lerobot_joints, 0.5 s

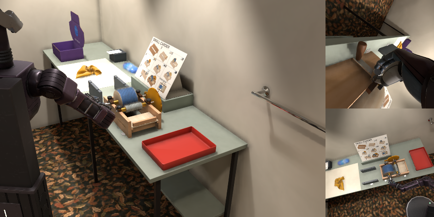R joints 31 32 -52 89 -15 -56 -22, 599 -211 96, 60 -73 -32, 65 68 -33, 13, tips 12 26 105, 21 52 105, 5 51 105, -9 36 47, -19 35 43. Torso joints 744. Base. Camera -1055 -660 963, 88 6 -47, 7 -100 1
{"j1.pos": 31.3, "j2.pos": 31.7, "j3.pos": -51.7, "j4.pos": 89.3, "j5.pos": -15.0, "j6.pos": -56.4, "j7.pos": -21.7, "grip.pos": 16, "thumb_x.pos": 11.7, "thumb_y.pos": 26.0, "thumb_z.pos": 104.5, "index_x.pos": 21.1, "index_y.pos": 52.2, "index_z.pos": 104.8, "middle_x.pos": 5.2, "middle_y.pos": 51.3, "middle_z.pos": 105.3, "ring_x.pos": -8.9, "ring_y.pos": 36.4, "ring_z.pos": 47.1, "little_x.pos": -18.5, "little_y.pos": 35.5, "little_z.pos": 42.7, "t1.pos": 744.5, "forward.pos": 0.0, "left.pos": 0.0, "turn_left.pos": 0.0}

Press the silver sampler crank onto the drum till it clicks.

{"j1.pos": 32.3, "j2.pos": 32.4, "j3.pos": -51.3, "j4.pos": 86.8, "j5.pos": -13.5, "j6.pos": -53.6, "j7.pos": -22.0, "grip.pos": 0, "thumb_x.pos": 15.7, "thumb_y.pos": 51.5, "thumb_z.pos": 94.5, "index_x.pos": 17.8, "index_y.pos": 36.9, "index_z.pos": 98.9, "middle_x.pos": 5.2, "middle_y.pos": 40.2, "middle_z.pos": 100.3, "ring_x.pos": -9.1, "ring_y.pos": 36.6, "ring_z.pos": 47.1, "little_x.pos": -18.2, "little_y.pos": 35.5, "little_z.pos": 42.6, "t1.pos": 744.4, "forward.pos": 0.0, "left.pos": 0.0, "turn_left.pos": 0.0}
